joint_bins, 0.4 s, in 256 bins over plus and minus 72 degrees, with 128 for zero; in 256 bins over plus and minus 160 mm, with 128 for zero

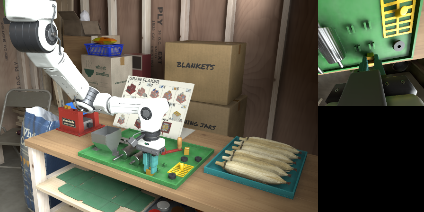R joints -20 44 97 106 -44 -97 -86, 562 -280 33, 0 0 -100, -2 -100 0, 20. Torso joints 554. Base. Camera -237 -798 544, 82 50 -27, 52 -85 2

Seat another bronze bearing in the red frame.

128 129 126 130 127 126 127 0 128 128 128 128
